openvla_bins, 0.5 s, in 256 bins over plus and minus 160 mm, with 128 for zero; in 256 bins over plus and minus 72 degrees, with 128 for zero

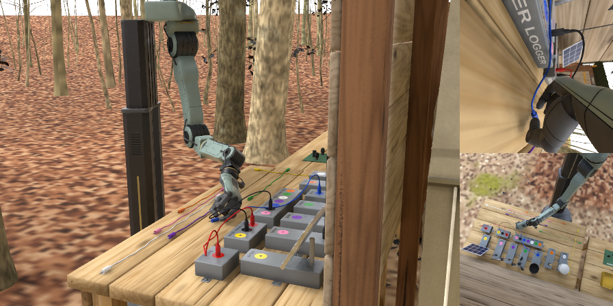R -48 232 1729, -59 78 -19, 51 17 -84, 12, tips 22 34 128, 23 78 130, 8 52 90, -13 48 79. Base. Camera 625, -2 -97 -23

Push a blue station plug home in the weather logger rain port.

126 135 129 128 128 128 11 128 132 128 128 124 128 128 128 128 128 128 128 128 128 128
